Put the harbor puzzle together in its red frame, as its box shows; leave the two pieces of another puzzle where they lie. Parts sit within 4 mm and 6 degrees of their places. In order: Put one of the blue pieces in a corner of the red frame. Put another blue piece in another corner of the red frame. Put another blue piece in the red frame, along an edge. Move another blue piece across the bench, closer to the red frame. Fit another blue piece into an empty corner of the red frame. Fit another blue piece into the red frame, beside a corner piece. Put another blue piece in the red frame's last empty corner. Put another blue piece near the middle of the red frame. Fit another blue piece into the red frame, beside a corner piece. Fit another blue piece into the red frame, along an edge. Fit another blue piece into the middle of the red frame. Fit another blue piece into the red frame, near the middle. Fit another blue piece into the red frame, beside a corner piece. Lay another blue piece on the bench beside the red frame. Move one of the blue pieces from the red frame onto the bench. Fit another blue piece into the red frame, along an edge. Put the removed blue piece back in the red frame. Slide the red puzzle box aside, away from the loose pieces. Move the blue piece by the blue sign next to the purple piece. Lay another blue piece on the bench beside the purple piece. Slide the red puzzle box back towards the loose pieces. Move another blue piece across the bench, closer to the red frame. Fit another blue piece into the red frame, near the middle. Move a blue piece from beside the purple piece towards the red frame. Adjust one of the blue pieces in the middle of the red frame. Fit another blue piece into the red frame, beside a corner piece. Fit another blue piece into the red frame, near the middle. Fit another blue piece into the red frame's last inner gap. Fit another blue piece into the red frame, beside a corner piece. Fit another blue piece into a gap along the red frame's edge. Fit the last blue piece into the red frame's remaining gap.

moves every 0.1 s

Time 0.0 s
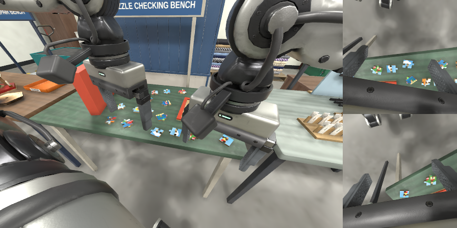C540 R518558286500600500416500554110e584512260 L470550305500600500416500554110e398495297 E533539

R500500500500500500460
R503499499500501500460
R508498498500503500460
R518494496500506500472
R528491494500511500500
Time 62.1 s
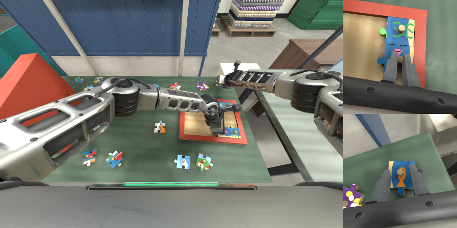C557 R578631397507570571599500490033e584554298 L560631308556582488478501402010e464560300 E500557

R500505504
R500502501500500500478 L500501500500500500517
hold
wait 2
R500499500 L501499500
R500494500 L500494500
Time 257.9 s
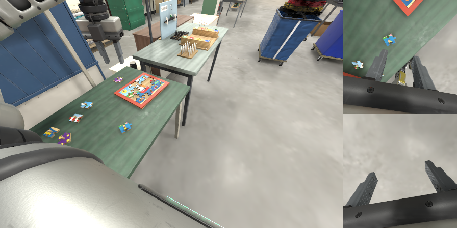C551 R612564271500600500473500596088e621526202 L443557357499600500600501497044e393522309 E524551

L499500500 B510501541
R500500501 B511501547
L499501500 B512501553
B513500559
R500500500 B514500564
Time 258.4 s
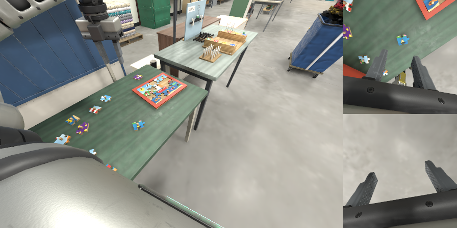C551 R612564271500600500473500596088e621526202 L443557357500600501600500497044e393522309 E524551

R500500501 B515501568
L499500500 B516501572
B517501576
L499500500500499500500 B518501580
R500500500 B518502582
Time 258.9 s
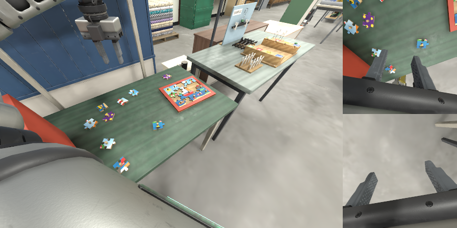C551 R612564271500600500473500596088e622526207 L442557357500600501600500497044e391522306 E524551

B518502584
B519502585
B519501586
B519501586
B519501586
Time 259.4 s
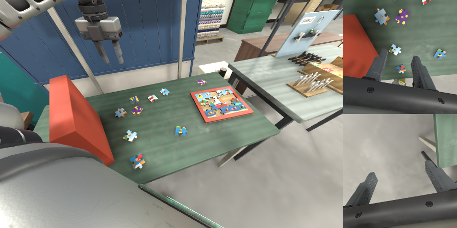C551 R612564271500600500473500596088e622526207 L442557357500600501600500498044e391522306 E524551

B519502585
B518502583
B518502581
B517501578
B517501575
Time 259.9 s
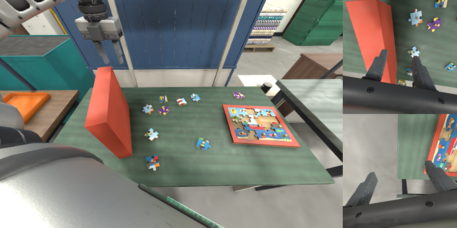C551 R612564271500600500473500596088e621526202 L442557357500600501600500498044e393523308 E524551

B516501571
B515501567
L501500500 B513501562
B512500556
B511500551
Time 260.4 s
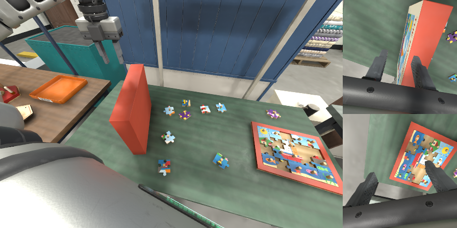C551 R612564271500600500473500596088e621526202 L443557357500600501600500498044e393522308 E524551

B510500545
R500500499 B509501539
L500500500 B507501532
B505500525
B504500518
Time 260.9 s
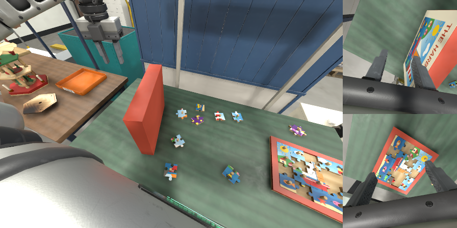C551 R612564271500600500473500596088e621526202 L443557357500600500600500498044e393522308 E524551

R501500499 L502499500500501500500 B503500511
L501500501
hold
R500500499
hold
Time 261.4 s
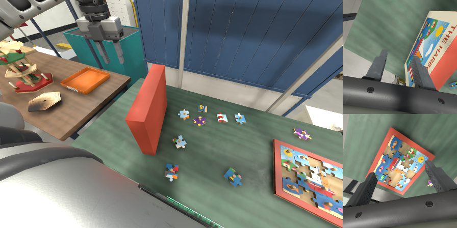C551 R612564271500600500473500596088e621526202 L443557357500600500600500497044e394522309 E524551

hold
hold
E490502
E465505
E431510
E403514
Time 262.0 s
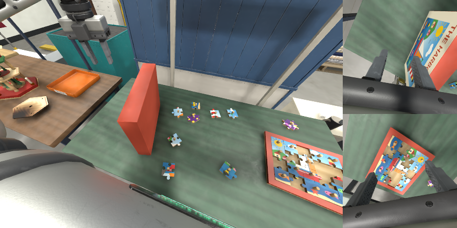C552 R608564279500600500466500594088e623526211 L434557353500600500600500504044e388522301 E520552

E390516
E398514
E424511
hold
hold
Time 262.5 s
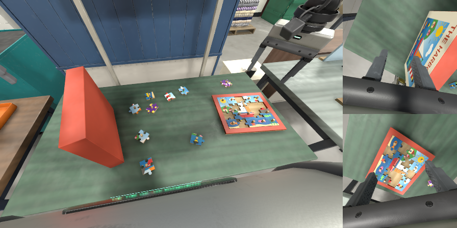C556 R572562328500600500425500566088e618525275 L383556309500600500586500552044e368521242 E491556

hold
hold
hold
hold
hold
R495502499500501500460
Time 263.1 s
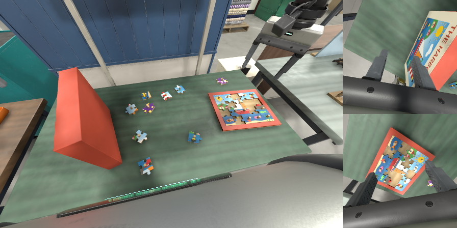C556 R568562331500600500423500563088e616525280 L380555305500600500584500555044e368521237 E489556

R488505497499501500460
R477510495499502501464
R466515493498504502500
R456519490497507503500
R448522488497509503500
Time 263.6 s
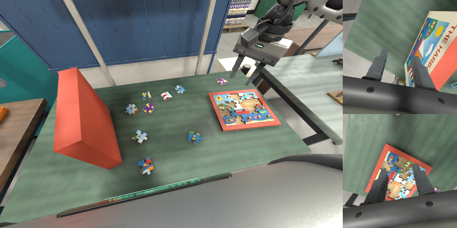C556 R554568328497600497427500568044e612525287 L380555305499600500584500555044e368521237 E489556

R444524487496510504500
R443525487496511505500e477501528
R444524488496513505500
R444524488496513506500
R444526488496513507500
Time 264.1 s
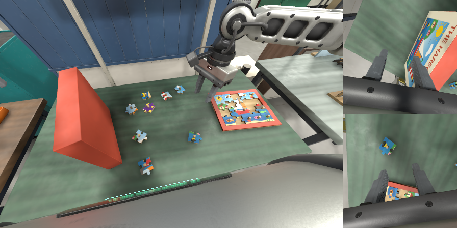C556 R521583321487599491445500583044e599527302 L380555305499600500584500555044e368521237 E489556

R445528488497514507500
R446530489497514507500
R447532489497514507500
R448533490497514507500e467519516
R448534490498513507500
